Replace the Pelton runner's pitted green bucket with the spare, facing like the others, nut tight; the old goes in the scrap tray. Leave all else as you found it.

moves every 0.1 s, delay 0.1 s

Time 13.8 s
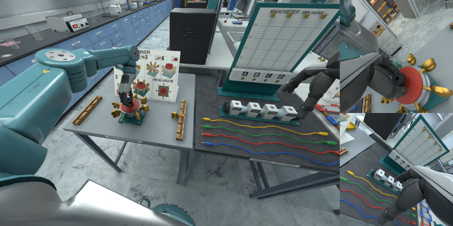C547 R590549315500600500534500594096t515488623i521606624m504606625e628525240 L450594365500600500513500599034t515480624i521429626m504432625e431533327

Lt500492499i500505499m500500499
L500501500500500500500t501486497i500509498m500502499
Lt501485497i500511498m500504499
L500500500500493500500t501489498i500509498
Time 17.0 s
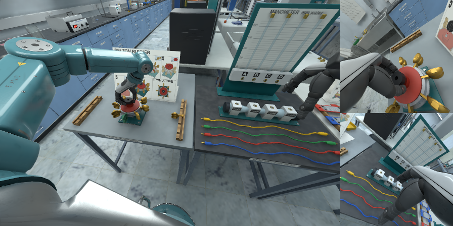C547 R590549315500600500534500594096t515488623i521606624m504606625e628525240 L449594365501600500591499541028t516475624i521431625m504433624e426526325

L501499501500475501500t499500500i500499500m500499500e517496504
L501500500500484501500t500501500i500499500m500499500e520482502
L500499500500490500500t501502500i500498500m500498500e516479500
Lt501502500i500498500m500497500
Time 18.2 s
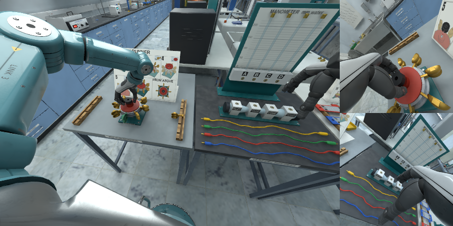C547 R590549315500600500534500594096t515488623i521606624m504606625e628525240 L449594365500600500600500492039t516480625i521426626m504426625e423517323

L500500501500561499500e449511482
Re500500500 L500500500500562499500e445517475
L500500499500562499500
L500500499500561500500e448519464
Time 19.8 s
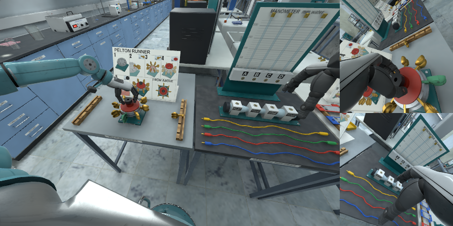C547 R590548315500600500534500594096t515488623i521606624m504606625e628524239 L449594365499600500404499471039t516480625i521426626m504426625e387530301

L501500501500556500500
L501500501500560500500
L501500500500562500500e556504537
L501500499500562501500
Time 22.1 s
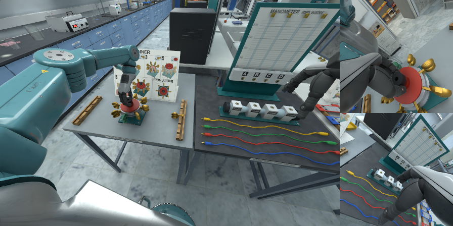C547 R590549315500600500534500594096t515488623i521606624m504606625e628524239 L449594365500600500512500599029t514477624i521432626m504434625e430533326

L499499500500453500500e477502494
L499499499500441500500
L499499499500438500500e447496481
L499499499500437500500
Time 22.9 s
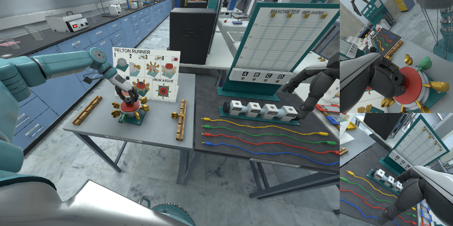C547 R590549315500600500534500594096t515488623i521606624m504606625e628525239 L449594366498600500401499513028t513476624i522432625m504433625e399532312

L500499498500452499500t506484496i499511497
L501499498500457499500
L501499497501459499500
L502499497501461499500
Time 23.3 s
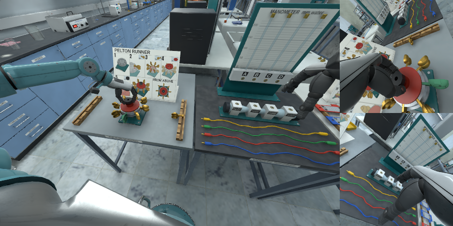C547 R590549315500600500534500594096t515488623i521606624m504606625e628525239 L449594366499600500419499441028t514476624i521432625m504433625e385532298

L502499498500462499500
L502499498500462500500
L502499498501460500500
L503499498501458500500t505486497m501504498e509495512
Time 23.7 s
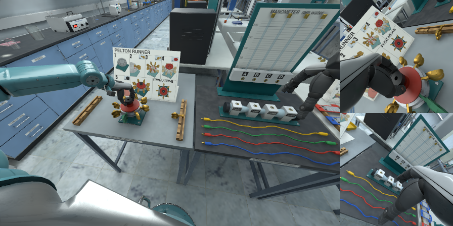C547 R590549315500600500534500594096t515488623i521606624m504606625e628525239 L449594365499600499456499410028t514475624i521431625m504433625e384532297

L503499499501453500500
L503499499501446500500
L503498499501441500500e538492537
L503498500500439501500
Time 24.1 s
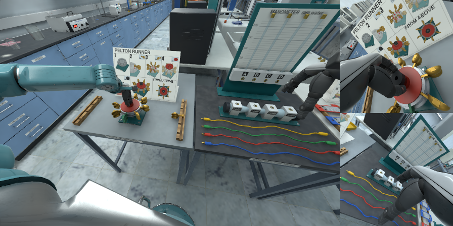C547 R590549315500600500534500594096t515488623i521606624m504606625e628524239 L449594365501600500526499403028t515475624i521431625m504433624e390530304

L502498501500438501500
L502498501501438501500e549500531
L502498501501438501500
L502498501500438501500e545495520
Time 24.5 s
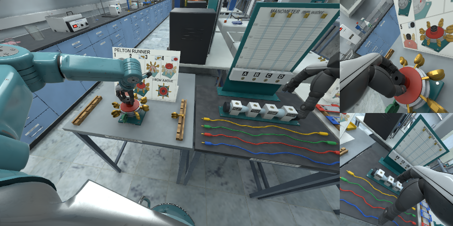C547 R590549315500600500534500594096t515488623i521606624m504606625e628524240 L449594365501600500595499470028t515476624i521432625m504434624e412529321

L501499501499438501500e546488517
L501498501500438502500t503486497i499510497m500503499e541489512
L501498501501451501500t501494499i500504499m500501500
L500498501500469501500t500501500i500499500m500499500e516498503
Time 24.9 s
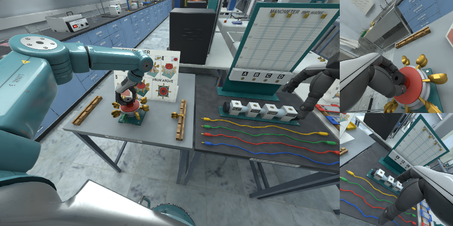C547 R590549315500600500534500594096t515488623i521606624m504606625e628524239 L449594365500600500587500550028t515476624i521431625m504433624e427526325

L501499500499481500500m500499500e520484502
L500498500500488501500t501501500i500499500m500498500e518479500
Lt501502500i500498500m500498500
Lt501504500i500497500m500496500
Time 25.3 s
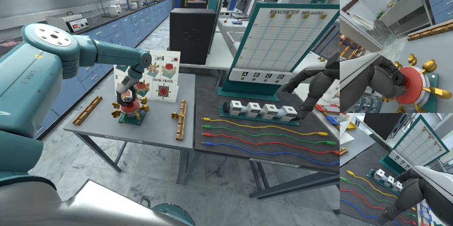C547 R590549315500600500534500594096t515488623i521606624m504606625e628525240 L449594365500600500576500565034t515479624i521429626m504431625e433521326

L500500501500500500500i500497500
L500500501
Lt500501500m500498500
Lt500499500
hold
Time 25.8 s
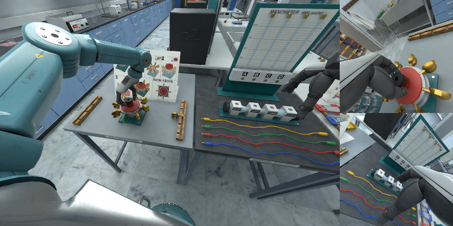C547 R590549315500600500534500594096t515488623i521606624m504606625e628525239 L449594365500600500576500565040t515482624i521426626m504427625e433521326

Lm500499501
L500501500
hold
hold
L500500500500504500500
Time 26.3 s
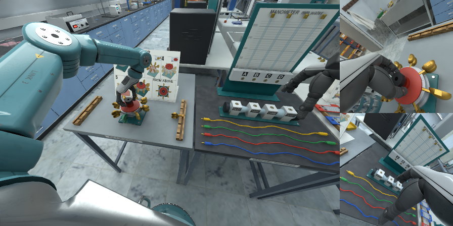C547 R590549315500600500534500594096t515488623i521606624m504606625e628525239 L449594365500600500576500565040t516481624i521426626m504426626e433521326

L500500500500525500500e495488497
L500500500500548500500e483483493
L500500499500559500500e470490492
L500500499500561499500e460499489
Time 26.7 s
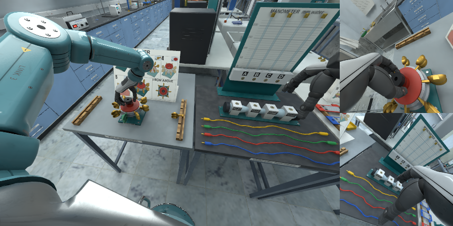C547 R590549315500600500534500594096t515488623i521606624m504606625e628524239 L449594365500600500599500514040t516481624i521426626m504426626e427517324

L500500500500562499500e454506486
L501500500500562500500e449513482
Re500501500 L501500500500561500500e447518476
L500500500500561499500
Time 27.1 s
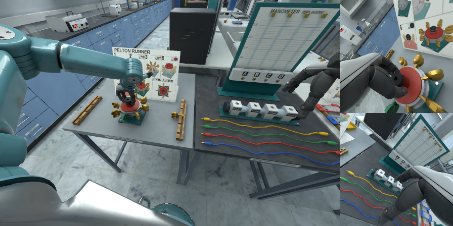C547 R590549315500600500534500594096t515488623i521606624m504606625e628524239 L449593365500600500580500440040t516481624i521426626m504426626e412519319

L499500500500562499500e449517464
Re501498498 L499501500500561500500
L500500501500555500500
L500500500500549499500
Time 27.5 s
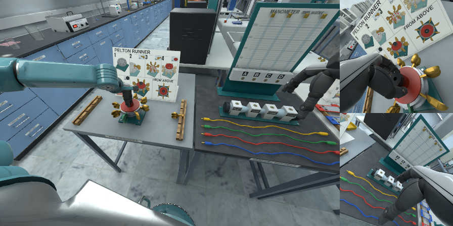C547 R590549315500600500534500594096t515488623i521606624m504606625e628524239 L450594365499600500496500400040t516481624i521426626m504426626e389527302

L499501500499545499500
L499500501499541499500
L499500501500539499500
L499500501500538499500
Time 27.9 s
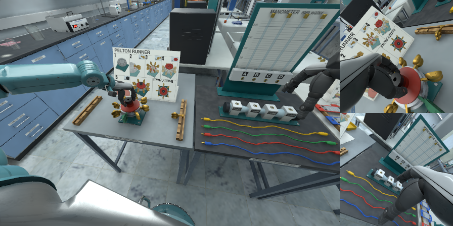C547 R590549315500600500534500594096t515488623i521606624m504606625e628524239 L450594365499600500439499421040t516481624i521426626m504426626e384529297

L499500501500538499500
L500500501500538500500e509505511
L500500501500539500500
L500500500500544500500
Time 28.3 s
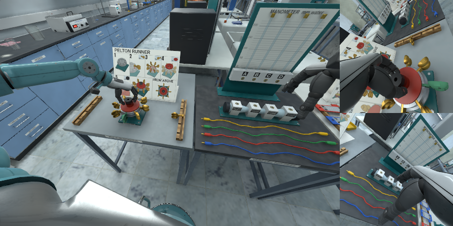C547 R590549315500600500534500594096t515488623i521606624m504606625e628524239 L449594365499600500409499458040t516481624i521426626m504426626e386530300

L501499500500550499500
L501500500500555499500
L501501500500559500500e548503538
L500501500500562501500
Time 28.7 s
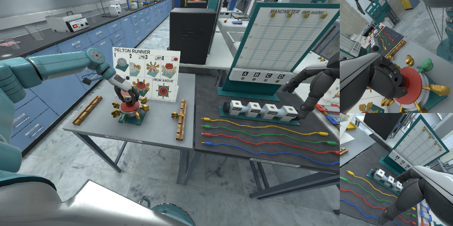C547 R590549315500600500534500594096t515488623i521606624m504606625e628524239 L449594365501600500408500539040t516481624i521426626m504426626e402533314

L500500500500563501500
L500500500500563501500e559503526
L500500500500562502500
L500499500500554502500t500495500i500506500m500505500
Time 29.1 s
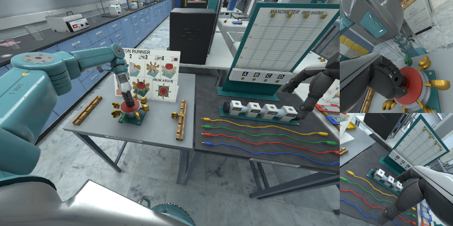C547 R590549315500600500534500594096t515488623i521606624m504606625e628524239 L450594365502600500463500593040t516481624i521426626m504426626e420534324

L499499500500539502500
L499499501500523502500t499500500i500506500m500506500
Lt499499500i500502500m500501500
L500500500501503501500t499492499i499505499m500501499
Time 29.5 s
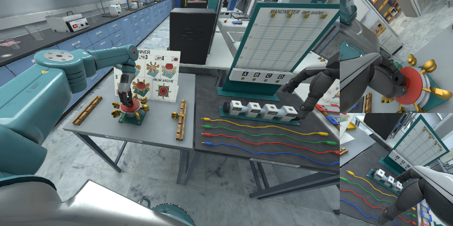C547 R590549315500600500534500594096t515488623i521606624m504606625e628524239 L450594365501600499512501599033t516480625i522431626m504432626e431534327

Lt501486497i499508497m500502498e499495500
Lt501483496i499511497m500504498
Lt502489498i500507499m500502500
Lt502492499i500506499m500500501
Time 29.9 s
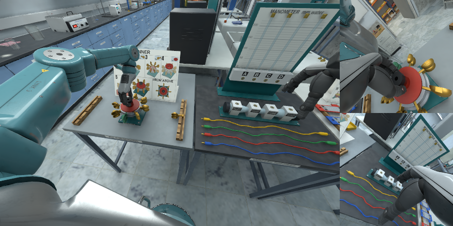C547 R590549315500600500534500594096t515488623i521606624m504606625e628524239 L449594365500600500513500599029t515476624i521432625m504433624e431533326

L500499500500496500500t502490498i500507498m500501500
L500499500500475500500
L499499500500452500500
L499499500500441500500e460500488
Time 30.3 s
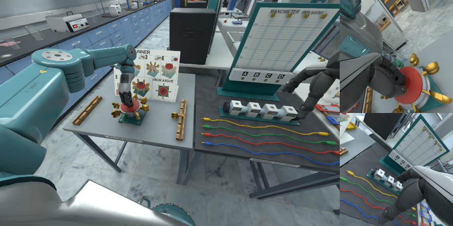C547 R590549315500600500534500594096t515488623i521606624m504606625e628524239 L450594365500600500489500599029t515477624i522432625m504433625e429534326

L499499499500438500500t502488497i499508498
L499499499500437500500t503487497i499509498m500502499
L499499499500437500500t504485496i499510497e441495468
L500499499500438499500
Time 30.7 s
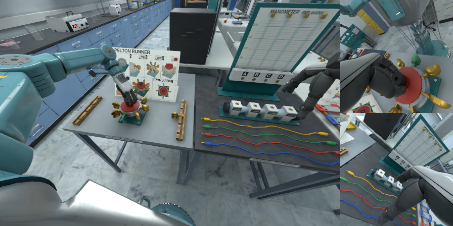C547 R590549315500600500534500594096t515488623i521606624m504606625e628524239 L449594366499600500416499554028t514476624i521432625m504433624e410534319

L500499498501439499500t504486497
L500499498501445499500i500509498
L501499498500452499500e473495472
L501499498500456499500
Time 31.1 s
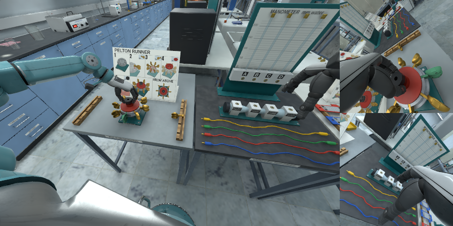C547 R590549315500600500534500594096t515488623i521606624m504606625e628524239 L449594366499600500403499475028t515476624i521432625m504433624e390532305

L502499498501459499500
L502499497501462499500
L502499498501463500500
L503499498500461500500t506487497i499510498m500503499
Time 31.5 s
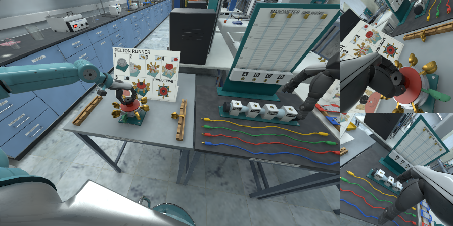C547 R590549315500600500534500594096t515488623i521606624m504606625e628524239 L449594365499600499438499422028t514475624i521432625m504433624e384531297

L503499498501460500500
L503498499501458500500
L503498499501452500500t505486497i500512497m500505499
L503498500501444500500e528492531
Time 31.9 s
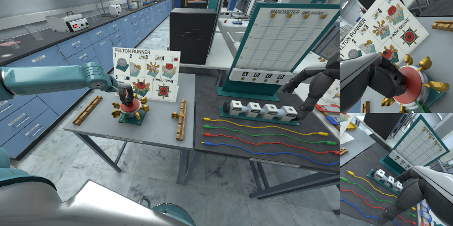C547 R590549315500600500534500594096t515488623i521606624m504606625e628524239 L449594365500600499495499400027t516475624i521432625m504433624e388531301

L503498500501439501500
L503498500501438501500e546492539
L502498501501438501500
L502498501501438501500
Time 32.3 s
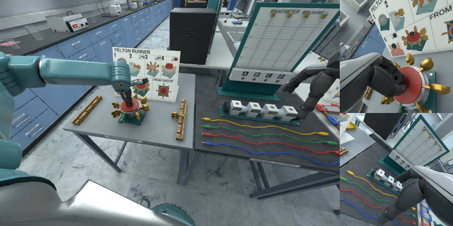C547 R590548315500600500534500594096t515488623i521606624m504606625e628524239 L449594365501600500574499433027t516475624i522432625m504434624e404528316

L502498501500438502500e547502525
L502498501500438501500e546493520
L501498501500438501500e545487516
L501498501500439501500t503487497i499510498e538491511
